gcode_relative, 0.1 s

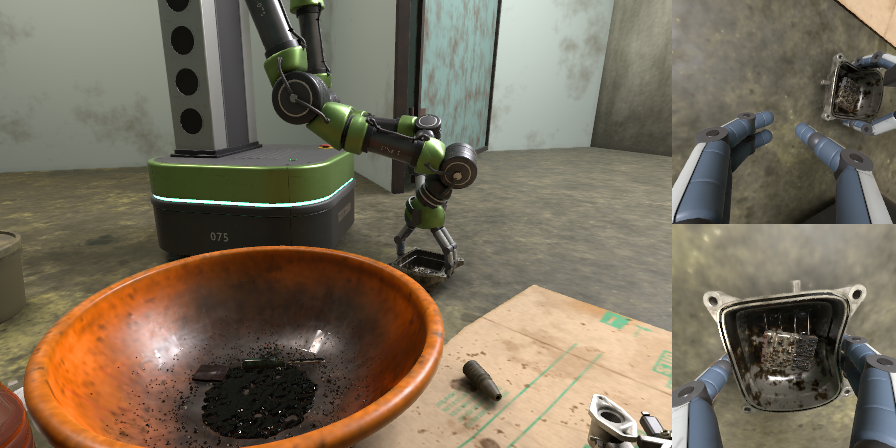R 465 -165 37, 3 -1 -100, 92 -39 3, 99, tips 0 -57 146, 12 58 147, -12 60 147. L 467 17 116, 20 -33 -92, -33 -91 26, 24, tips 0 21 146, 12 -20 146, -12 -20 146. Camera 502 -1035 388, -25 92 -29, 96 26 -1

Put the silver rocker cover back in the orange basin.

T1 G91 G1 X0.1 Y-0.1 Z2.2 A0.0 B0.0 C0.0 S84.5
